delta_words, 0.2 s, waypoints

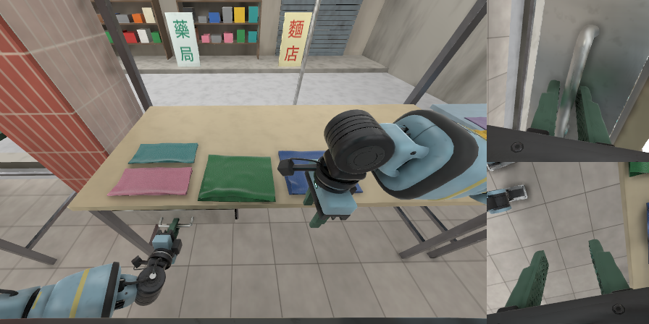R 160 355 191, 0 100 0, 1 0 100, 46. L -255 612 277, -2 31 95, -1 -95 31, 19. Base. Head 0 45. Camera 1317, 0 71 71, 100 0 0

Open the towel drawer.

L right 0 close 19 E499500
